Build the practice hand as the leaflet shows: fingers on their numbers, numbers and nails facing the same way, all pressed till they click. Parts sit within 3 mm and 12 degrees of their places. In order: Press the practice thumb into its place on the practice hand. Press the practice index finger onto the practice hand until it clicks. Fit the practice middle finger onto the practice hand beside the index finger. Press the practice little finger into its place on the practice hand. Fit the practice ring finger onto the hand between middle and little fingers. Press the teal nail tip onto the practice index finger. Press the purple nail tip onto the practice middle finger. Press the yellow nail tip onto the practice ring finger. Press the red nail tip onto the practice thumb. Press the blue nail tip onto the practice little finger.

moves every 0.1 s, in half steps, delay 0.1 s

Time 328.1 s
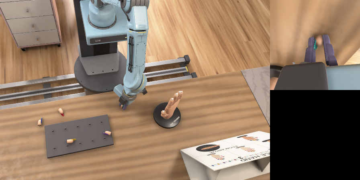C560 R511781386481596481432501573016e515671451

R500494500
R503486500
R512470496
R524452492
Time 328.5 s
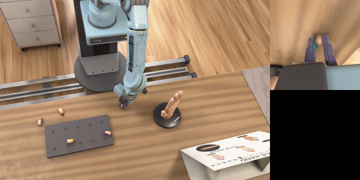C560 R511779386481596481432501573015e515670451

R539430489500498500500
R551418488
R558410485501498502500
R563406482498498501500
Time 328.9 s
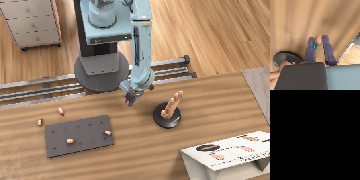C560 R519765384481596481431501572015e516665457

R565408481498498501500
R568406481500498500500
R568408481500498500500
R568410481
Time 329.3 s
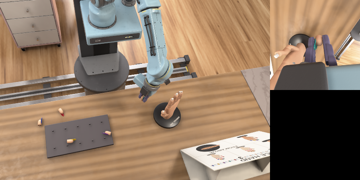C560 R534745380481596480430501571015e520662461

R572416480500498500500
R574428479500496500500
R565446481
R554466483
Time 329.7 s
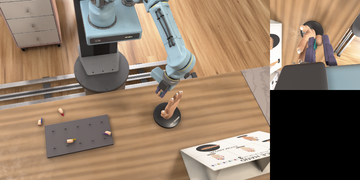C560 R549726376481596480428501570015e525667460

R536488489
R521500492
R509504496
hold
